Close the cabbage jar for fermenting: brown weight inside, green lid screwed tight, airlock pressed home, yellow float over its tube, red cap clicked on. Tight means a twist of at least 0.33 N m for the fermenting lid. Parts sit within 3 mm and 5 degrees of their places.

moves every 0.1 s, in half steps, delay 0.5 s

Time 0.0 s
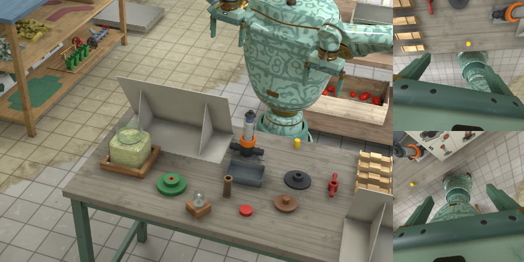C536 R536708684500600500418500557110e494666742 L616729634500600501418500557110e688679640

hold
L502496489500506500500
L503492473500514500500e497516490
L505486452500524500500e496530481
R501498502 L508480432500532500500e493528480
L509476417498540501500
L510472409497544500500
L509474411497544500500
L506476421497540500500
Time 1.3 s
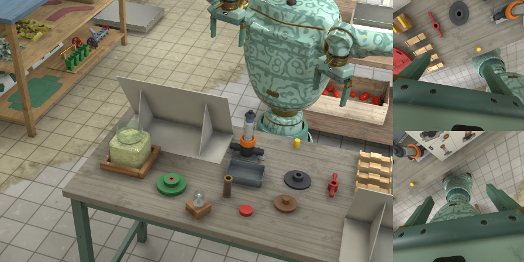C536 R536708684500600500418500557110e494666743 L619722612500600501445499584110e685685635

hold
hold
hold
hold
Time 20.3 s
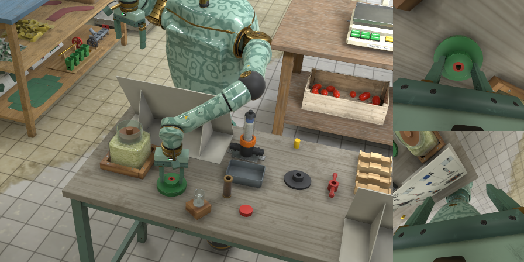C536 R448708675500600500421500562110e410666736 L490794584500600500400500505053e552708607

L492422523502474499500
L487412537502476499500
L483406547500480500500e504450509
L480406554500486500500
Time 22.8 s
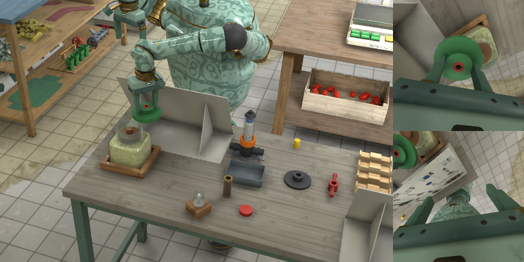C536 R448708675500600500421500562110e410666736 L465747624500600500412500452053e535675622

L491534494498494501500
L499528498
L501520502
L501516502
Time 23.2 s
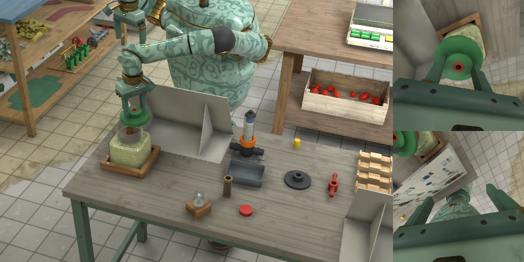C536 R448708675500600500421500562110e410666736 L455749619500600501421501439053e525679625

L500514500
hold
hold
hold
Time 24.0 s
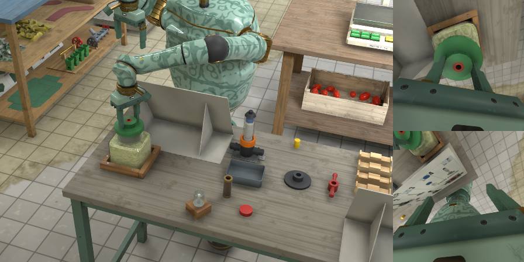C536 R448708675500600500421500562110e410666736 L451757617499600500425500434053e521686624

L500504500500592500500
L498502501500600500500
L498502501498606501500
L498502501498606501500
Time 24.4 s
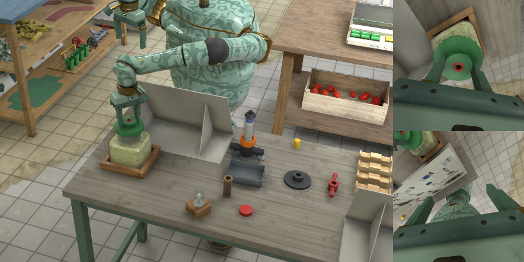C536 R448708675500600500421500562110e410666736 L451758617500600500413500451053e522687623

L498500501498604501500e500524493
L497500500498604501500
L497500500498604501500
L497500500498602501500
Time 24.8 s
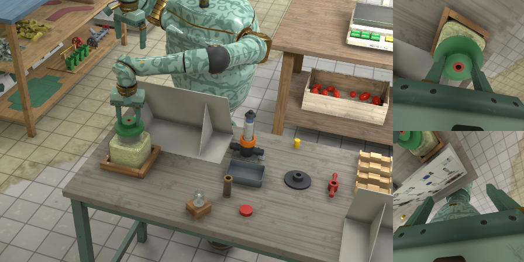C536 R448708675500600500421500562110e410666736 L451758617500600500402500519053e522693620

L498498501500604503500
L498498501500606503500
L498498501500606503500
L498496501500606503500
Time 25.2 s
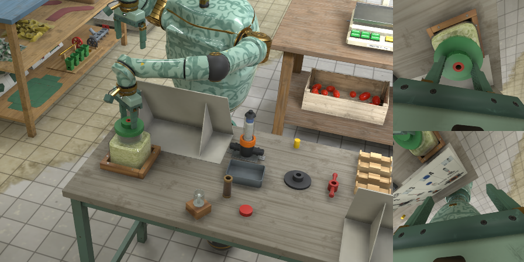C536 R449708675500600500421500562110e410666736 L451758618500600500444500583053e523699618

L498496501500604503500
L498496501500602503500
L498496501500592503500
L498496501500582503500
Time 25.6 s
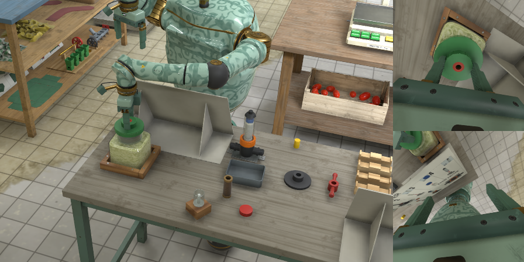C536 R448708675500600500421500562110e410666736 L451758618500600500519500598053e523705617

L500496500498562504500
L500496500498542504500
L500496500500522503500
L497496500500508503500
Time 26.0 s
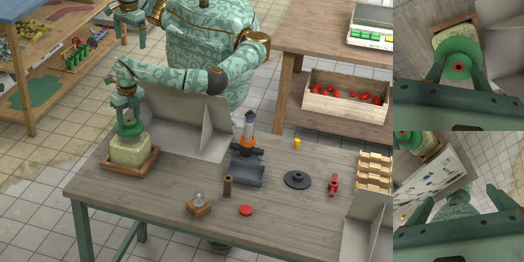C536 R448708675500600500421500562110e410666736 L451758618501600501582499558053e522712617

hold
hold
L500496500500500503525
hold
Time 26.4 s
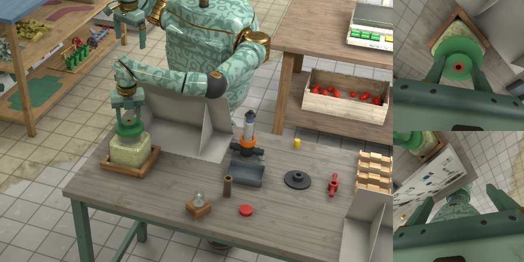C536 R448708675500600500421500562110e410666736 L451758618501600501598499521053e522715617

hold
hold
L500500500498496501500
L500500500500480500500
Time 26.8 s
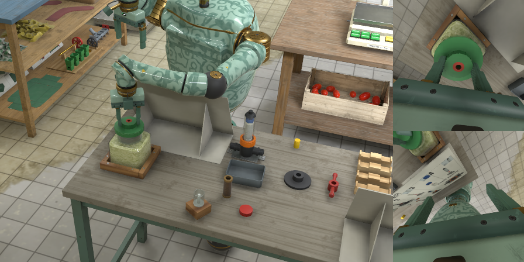C536 R448708675500600500421500562110e410666736 L451758618501600501598499519053e521715618

L501498502500460500500
L501498502500436500500
L501498502500418500500
L500498500502406499500
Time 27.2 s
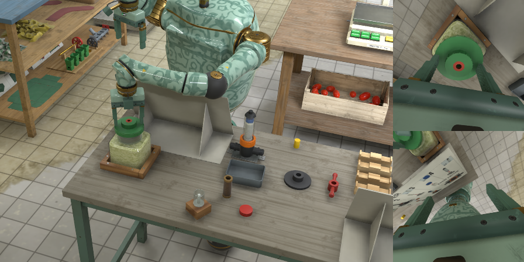C536 R448708675500600500421500562110e410666736 L451758618500600500598500519078e522715617

L501500502502398499500
L501498502500394500500
L501498502500394500500
L501498502503396500500
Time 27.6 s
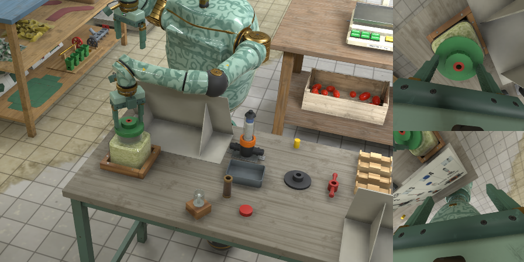C536 R448708675500600500421500562110e410666736 L451758618500600500584500554078e522713617

L501498502503394500500
L500498500500392500500
L501498502500392500500
L501498502502394499500
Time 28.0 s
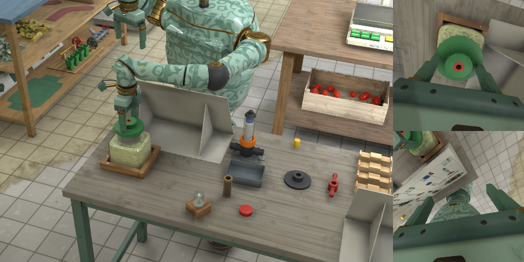C536 R448708675500600500421500562110e410666736 L451758618500600500522500598078e523707617

L501498502502394499500
L500500500500396500500
L501500502500398500500
L501498502501404502500
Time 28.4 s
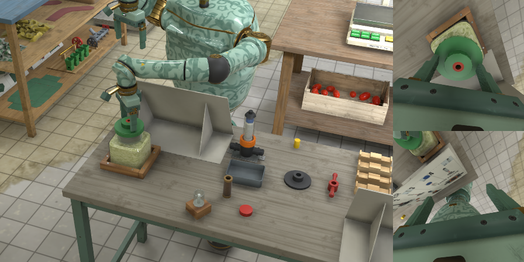C536 R448708675500600500421500562110e410666736 L451758618500600500444500583078e523700618

L501498502501416502500
L501498502502438499500
L500498500500456500500
L500500500500478500500
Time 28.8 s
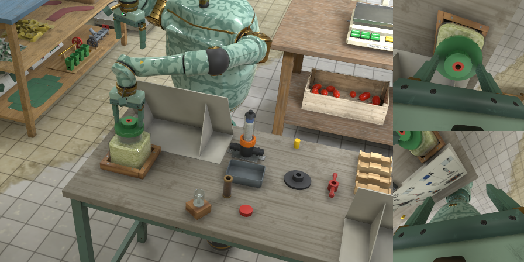C536 R448708675500600500421500562110e410666736 L451758617500600500401500517078e522694620

L501498502
hold
hold
L501500502500500500460
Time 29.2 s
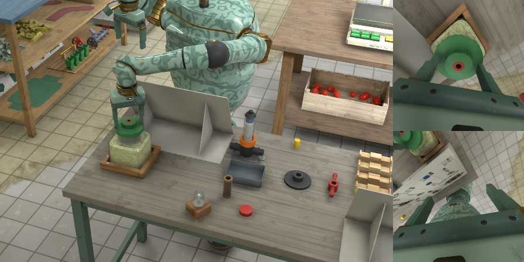C536 R448708675500600500421500562110e410666736 L451758618500600500408500461078e522690622

L500500500500500500460
L500498500500500500460
L500498500500500500490
L500498500500504500490
L500498500498520501490e500498500
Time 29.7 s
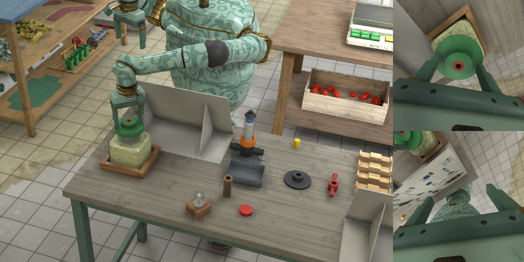C536 R448708675500600500421500562110e410666736 L451758618500600500410500456078e522689622

L500498500498538501500
L500498500498560501500
L500498500498580501500
L500498500498592501500
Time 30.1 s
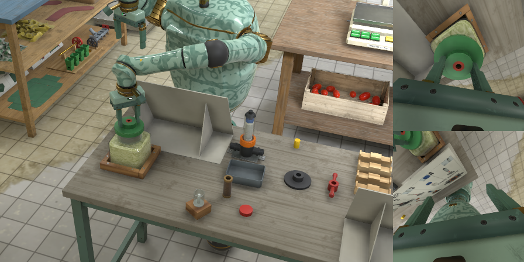C536 R448708675500600500421500562110e410666736 L451758618500600501410500456052e522689622

L500498500498602501500
L500498500500604503500
L500498500500604503500
L500498500500604503500
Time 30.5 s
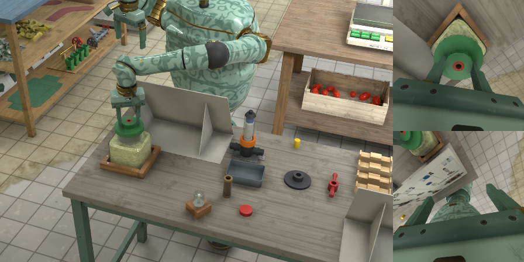C536 R448708675500600500421500562110e410666736 L451758618500600501401500483052e522691621

L500498500500604503500
L500498500500602503500
L500498500500604503500
L498498501500604503500
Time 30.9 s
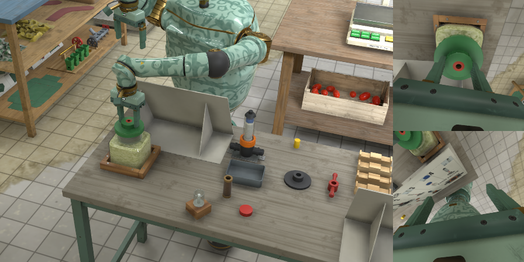C536 R448708675500600500421500562110e410666736 L451758618501600500416500554052e523697619

L498498501500604503500e503522498
L498498501500604503500
L498498501500602503500
L500498500500594503500
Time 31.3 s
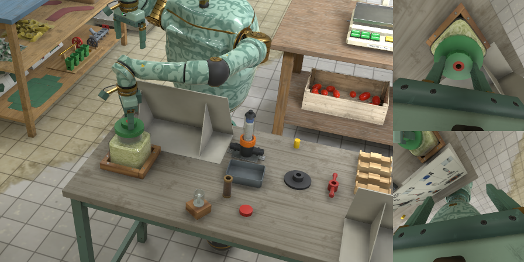C536 R448708675500600500421500562110e410666736 L451758618501600500480500598052e523704617

L500498500500580503500
L500498500501562502500
L500498500501542502500
L500498500501522502500
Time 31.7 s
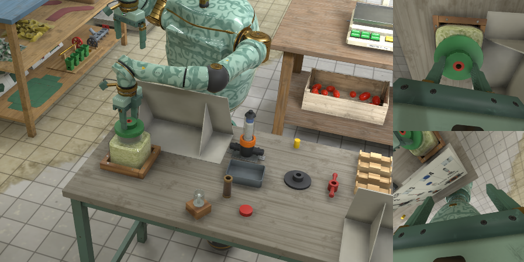C536 R448708675500600500421500561110e410666736 L451759618501600500555500583052e523709617

hold
hold
L501498502501498502526
hold
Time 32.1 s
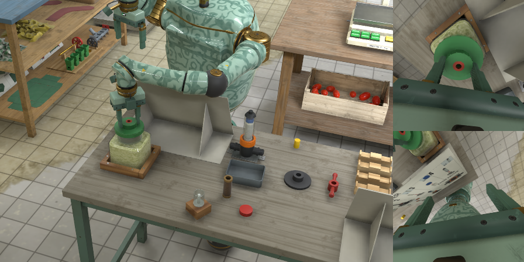C536 R448708675500600500421500562110e410666736 L451759617501600500593499537052e522714617

L501498502501500502500
hold
L500500500500496500500
L500500500500480500500
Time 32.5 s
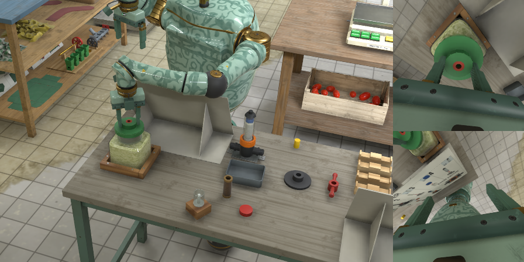C536 R448708675500600500421500562110e410666736 L451759617501600500596499527052e522715617

L500498503500458500500
L501498504500432500500
L502498503500412500500
L501498502500400500500
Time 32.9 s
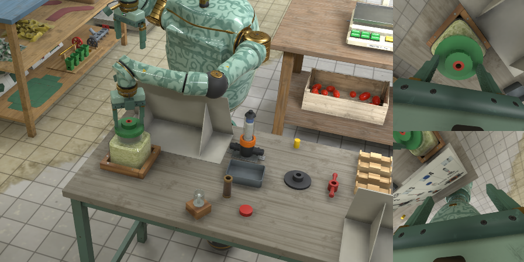C536 R448708675500600500421500562110e410666736 L451758617500600500596500527078e522715617

L500498500503392500500
L501498502503390500500
L501498502502390499500
L501498502502390499500
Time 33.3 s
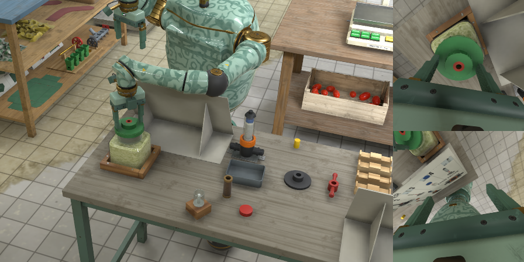C536 R448708675500600500421500562110e410666736 L451759618500600500583500556078e523712617

L500498500500390500500
L501498502500390500500
L501498502502390499500
L501500502502388499500
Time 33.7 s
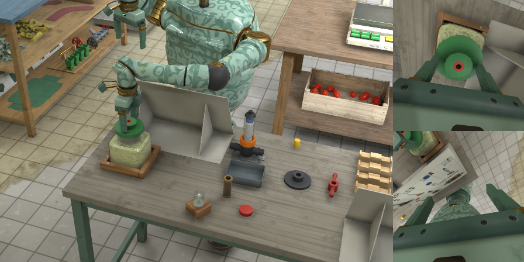C536 R448708675500600500421500562110e410666736 L451759618500600500518500598078e523706617

L500500500500390500500
L501498502500400500500
L500498503500412500500
L500498503500434500500
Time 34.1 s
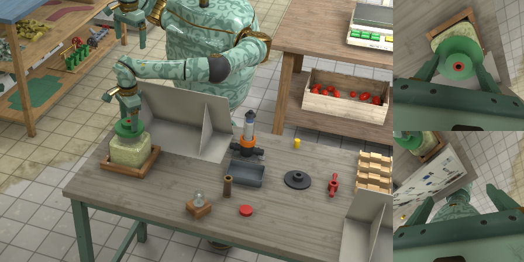C536 R448708675500600500421500562110e410666736 L451758618500600500439500579078e523699618

L500498500501456502500
L503498500501476502500
hold
L500498500
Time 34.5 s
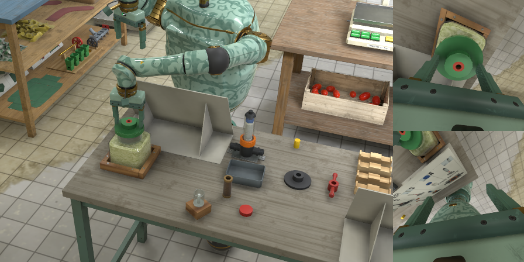C536 R448708675500600500421500562110e410666736 L451759618500600500400500509078e522693620

hold
L501500502500500500460
L501500502500500500460
L500498500500500500460
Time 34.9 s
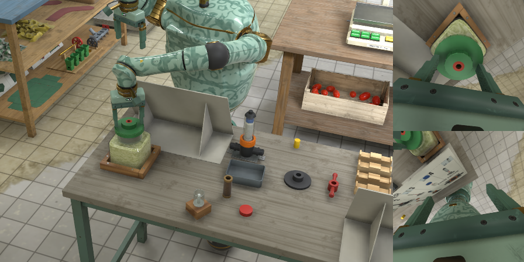C536 R448708675500600500421500562110e410666736 L451759618499600500404500472078e522690621

L501498502500502500490
L501498502500504500490
L501498502500520500490
L500498500500542500500
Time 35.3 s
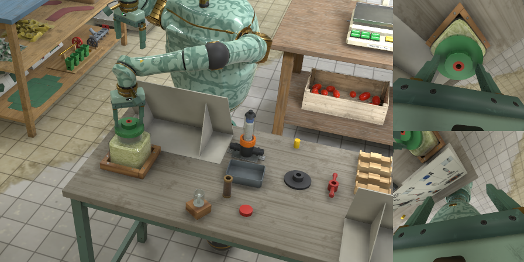C536 R448708675500600500421500562110e410666736 L451759618499600500404500472060e522690621

L500498500500568500500
L500498500498588501500
L500498500498602501500
L499498498498608501500e502522493
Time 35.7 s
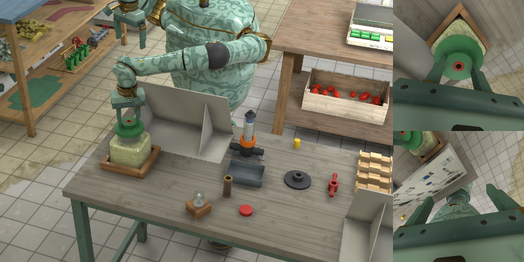C536 R448708675500600500421500562110e410666736 L451759618499600500404500473052e522690621

L499498498498610501500
L499498498498612501500
L499498498498610504500
L499498498498610504500
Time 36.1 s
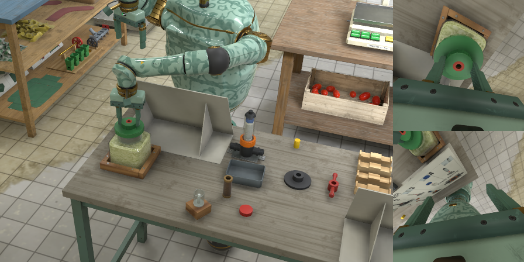C536 R448708675500600500421500562110e410666736 L451759618500600501402500520052e523695620

L499498498500612503500
L497498500500612503500
L497498500500610503500
L497498500500610503500
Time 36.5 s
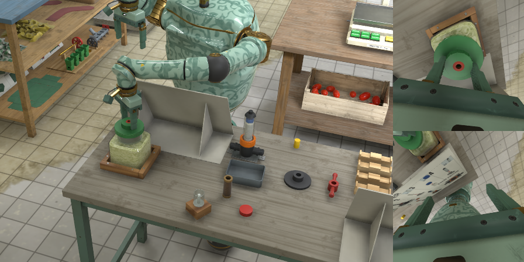C536 R448708675500600500421500562110e410666736 L451759618501600501449500586052e523701618

L497498500500600503500
L497498500500590503500
L497498500500568503500
L497498500500546503500
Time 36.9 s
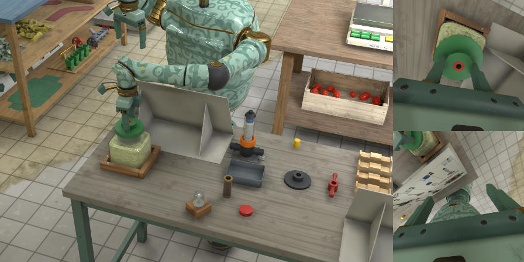C536 R448708675500600500421500562110e410666736 L451759618501600500530499595052e523707617

L497498500500524503500
hold
hold
L498498501500500503526
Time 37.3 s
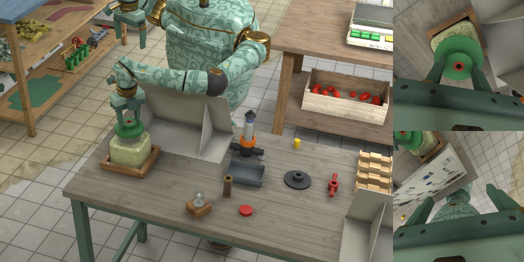C536 R448708675500600500421500562110e410666736 L451759617501600500588499548052e522713617

hold
hold
L500498500
L500498500501496502500
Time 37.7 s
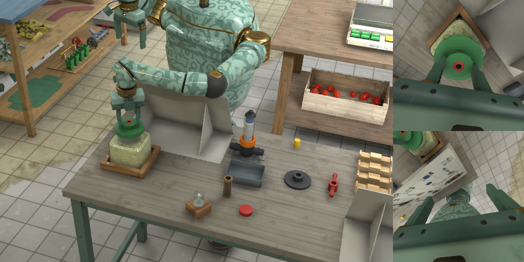C536 R448708675500600500421500562110e410666736 L451759617501600500596499528052e522715617

L501498502501480502500
L501498502500458500500
L501498502500432500500
L502500503500412500500
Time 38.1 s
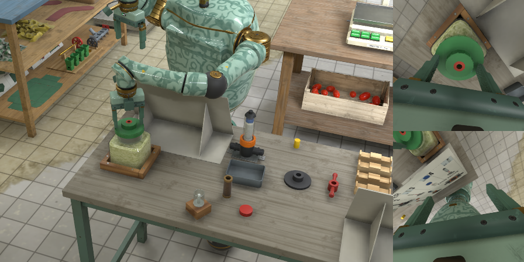C536 R448708675500600500421500562110e410666736 L451759617500600500596500527078e522715617

L501498502502398499500
L501498502502394499500
L500498503502390499500
L501498502500390500500
